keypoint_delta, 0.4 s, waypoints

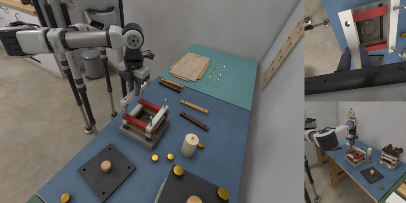R -50 404 483, 0 100 0, 86 0 -51, 21. Base. Camera 613, 4 69 73, 100 -6 0

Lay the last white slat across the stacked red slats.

R500529500507499495494499503 B500500500
